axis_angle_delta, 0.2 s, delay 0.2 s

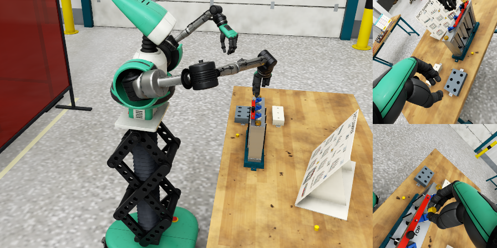R 485 57 293, -3 -1 -100, -8 100 -1, 7, tips 15 36 124, 24 57 125, 6 57 125, -10 43 56, -22 42 51. L 316 428 357, -1 0 -100, -82 58 0, 18, tips 15 -30 124, 24 -63 125, 6 -63 125, -10 -40 66, -21 -39 59. Base. Camera 467 -1554 1012, -16 86 -49, 98 18 0

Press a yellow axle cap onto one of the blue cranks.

right position: 1.5 7.7 -1.5; rotation: 0.07 -0.30 -0.95 2.9; gripper: 0.0; thumb: 0.1 1.2 -0.4; index: -0.1 -0.7 -0.2; middle: 0.0 -0.7 -0.3; ring: 0.0 0.0 0.0; little: 0.1 -0.1 0.1
left position: 0.0 0.0 0.0; gripper: 1.8; thumb: 0.0 0.0 0.0; index: 0.0 0.0 0.0; ring: 0.0 0.0 0.1; little: 0.0 0.0 0.0
base: 0.0 0.0 0.0
